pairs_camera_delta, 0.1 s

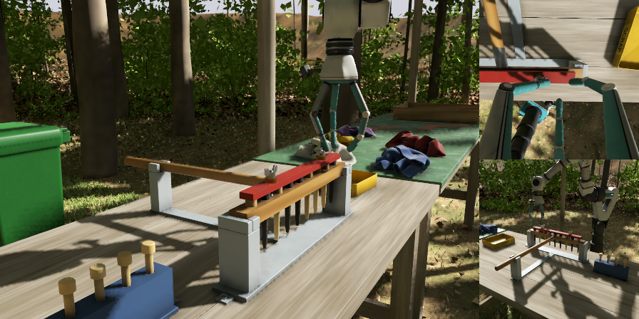R 223 -32 975, 2 98 21, 89 -11 44, 47, tips 0 -29 199, 26 15 200, -27 15 200. Base. Camera 369, -1 -98 -21

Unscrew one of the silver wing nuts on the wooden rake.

position x=-22 y=+1 z=+1 rotation rx=+0.3 ry=+0.9 rz=+0.1 grip=-1 thumb thumb_x=+0 thumb_y=+0 thumb_z=+0 index index_x=+0 index_y=+0 index_z=+0 middle middle_x=+0 middle_y=+0 middle_z=+0 | base forward=+0 left=+0 turn_left=+0.0
